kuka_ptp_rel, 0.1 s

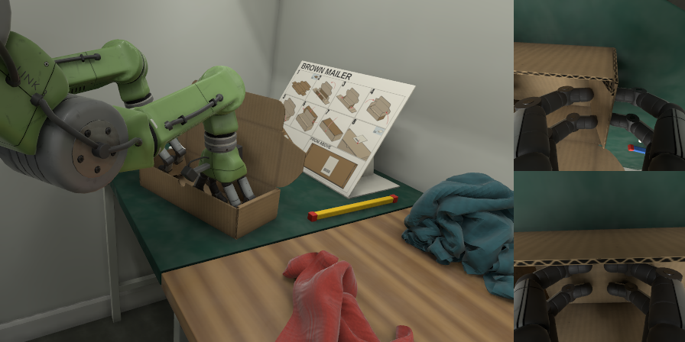R joints -17 -6 36 68 142 111 68, 502 -78 -1, 13 0 -99, -4 100 0, 12, tips 18 -15 126, 18 13 126, -18 17 130, -18 -17 131. L joints -11 -23 46 80 31 -99 -46, 498 117 32, 34 -7 -94, -4 100 -9, 19, tips 18 20 128, 18 -14 126, -18 -9 123, -18 19 128. Torso joints 746. Base. Camera 29 -555 371, 71 60 -38, 67 -74 9

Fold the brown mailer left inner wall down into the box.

R: PTP_REL {A1 -0.02, A2 0.06, A3 -0.03, A4 -0.06, A5 -0.01, A6 -0.01, A7 0.03}
R: GRIP(19.5)
L: PTP_REL {A1 -0.07, A2 0.03, A3 -0.14, A4 -0.09, A5 -0.52, A6 0.06, A7 -0.03}
L: GRIP(1.0)
L: SET_thumb({thumb_x 0.0, thumb_y -1.3, thumb_z 0.2})
L: SET_index({index_x 0.0, index_y -0.5, index_z 1.3})
L: SET_middle({middle_x 0.0, middle_y -0.6, middle_z 1.9})
L: SET_ring({ring_x 0.0, ring_y -1.2, ring_z 0.3})
